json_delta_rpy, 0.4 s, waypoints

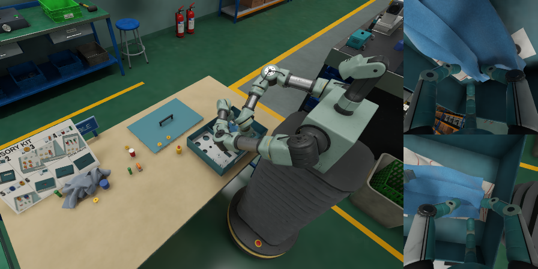R 365 -22 69, 0 -41 -91, -95 28 -12, 44, tips 0 -30 147, 26 15 147, -26 15 147. L 535 -62 37, 0 -41 -91, 25 88 -40, 44, tips 0 31 146, 26 -15 146, -26 -15 146. Base. Camera 18 794 1062, 42 -48 -77, -70 -71 5

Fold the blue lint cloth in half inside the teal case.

{"right": {"grip": 0.32, "thumb": {"thumb_x": 0.0, "thumb_y": -0.8, "thumb_z": 0.7}, "index": {"index_x": 0.3, "index_y": 0.3, "index_z": 0.1}, "middle": {"middle_x": -0.4, "middle_y": 0.1, "middle_z": 0.1}}, "left": {"position": {"x": -1.9, "y": -16.6, "z": 9.7}, "thumb": {"thumb_x": 0.0, "thumb_y": 0.4, "thumb_z": 0.4}, "index": {"index_x": 0.3, "index_y": -0.1, "index_z": 0.1}, "middle": {"middle_x": -0.3, "middle_y": -0.2, "middle_z": 0.1}}}
